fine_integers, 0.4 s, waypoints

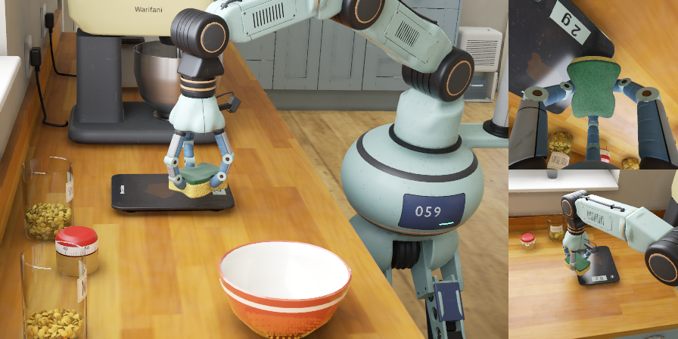R 337 -566 75, -1 0 -100, 99 17 -1, 49, tips 0 -32 146, 29 17 147, -28 16 146. Camera 1709 -706 590, -93 16 -34, 16 99 5
33745,-56564,7461,-20247,-23942,76,4916,0,-3222,14616,2851,1695,14657,-2799,1622,14575

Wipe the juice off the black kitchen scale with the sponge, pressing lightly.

42062,-51306,7296,-20134,-24031,39,3475,0,-2694,14535,2176,1227,14454,-2073,1224,14368
